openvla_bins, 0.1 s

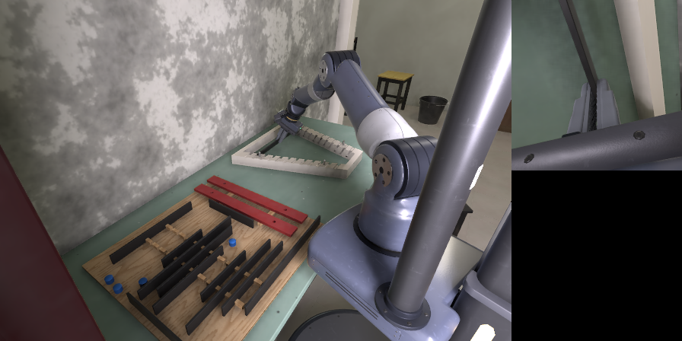R 106 -139 1307, -33 65 69, -75 -62 23, 5. Base. Camera 615, -3 -85 -53

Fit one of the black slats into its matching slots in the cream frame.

127 129 129 128 128 128 0 128 128 128
